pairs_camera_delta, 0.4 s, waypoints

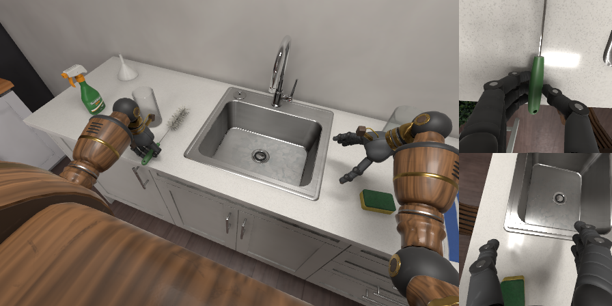R 365 19 733, -50 35 80, 19 -85 49, 126, tips 0 -73 145, 23 71 147, 0 71 147, -23 71 147. L -311 -1 899, 3 56 83, 92 30 -24, 17, tips 0 19 145, 23 -15 147, 0 -16 146, -23 -17 146. Camera 724, 0 -63 -78

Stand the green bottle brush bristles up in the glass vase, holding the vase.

R: position x=-16 y=+3 z=+0 rotation rx=-5.2 ry=+0.3 rz=+14.5 grip=-28 thumb thumb_x=+0 thumb_y=+15 thumb_z=-1 index index_x=+0 index_y=-13 index_z=-1 middle middle_x=+0 middle_y=-13 middle_z=-1 ring ring_x=+0 ring_y=-13 ring_z=-1 | L: position x=+32 y=+0 z=-55 rotation rx=-2.3 ry=+4.1 rz=-2.3 grip=-15 thumb thumb_x=+0 thumb_y=-25 thumb_z=-13 index index_x=+0 index_y=+13 index_z=-5 middle middle_x=+0 middle_y=+13 middle_z=-6 ring ring_x=+0 ring_y=+12 ring_z=-4
